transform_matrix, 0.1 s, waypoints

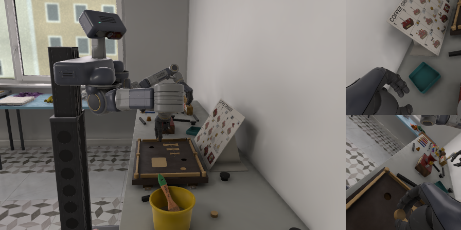R 299 2 117, 0 1 -100, -8 100 1, 17, tips 14 30 124, 24 61 125, 6 61 125, -10 43 56, -22 42 51. L 494 501 179, 0 0 -100, -77 64 0, 21, tips 15 -29 124, 24 -65 126, 7 -65 126, -10 -40 66, -21 -39 60. Base. Camera 241 -1188 555, 10 96 -26, 100 -9 2
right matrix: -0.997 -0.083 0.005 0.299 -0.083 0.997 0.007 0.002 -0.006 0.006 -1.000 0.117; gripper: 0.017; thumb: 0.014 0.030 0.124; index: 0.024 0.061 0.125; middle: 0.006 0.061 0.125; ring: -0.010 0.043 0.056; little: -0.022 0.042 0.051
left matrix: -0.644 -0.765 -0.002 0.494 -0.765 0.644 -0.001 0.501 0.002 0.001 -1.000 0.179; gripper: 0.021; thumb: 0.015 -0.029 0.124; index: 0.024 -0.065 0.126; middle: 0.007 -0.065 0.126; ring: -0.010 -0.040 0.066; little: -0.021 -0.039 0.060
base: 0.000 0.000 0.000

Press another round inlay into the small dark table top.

right matrix: -0.979 -0.203 -0.005 0.270 -0.203 0.979 0.010 0.048 0.003 0.011 -1.000 0.098; gripper: 0.002; thumb: 0.016 0.046 0.119; index: 0.022 0.050 0.122; middle: 0.006 0.054 0.122; ring: -0.011 0.043 0.056; little: -0.021 0.041 0.051
left matrix: -0.642 -0.767 -0.002 0.493 -0.767 0.642 -0.002 0.502 0.003 0.000 -1.000 0.180; thumb: 0.015 -0.029 0.125; index: 0.023 -0.064 0.126
base: 0.000 -0.001 0.000
